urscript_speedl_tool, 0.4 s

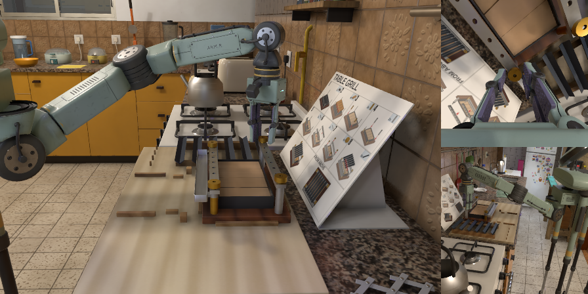R 115 285 891, 0 100 0, -83 0 56, 33. Base. Camera 401, 0 34 94, 100 -1 0

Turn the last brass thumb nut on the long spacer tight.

speedl(in_tool([0.000, 0.001, 0.000, 0.00, 0.00, -2.26]), a=5)
rq_move(184)
set_base([0.000, 0.000, 0.000])
